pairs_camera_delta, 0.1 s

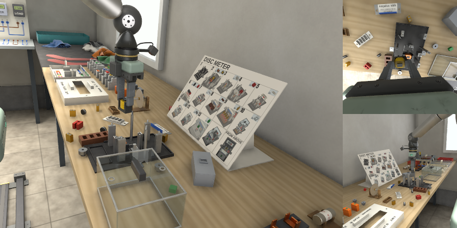R -139 -45 742, -10 92 38, 66 35 -67, 41. Base. Camera 414, 10 -92 -38

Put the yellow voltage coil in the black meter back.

position x=+19 y=+19 z=-10 rotation rx=-0.7 ry=+6.6 rz=+2.8 grip=-9 | base forward=+0 left=+0 turn_left=+0.0
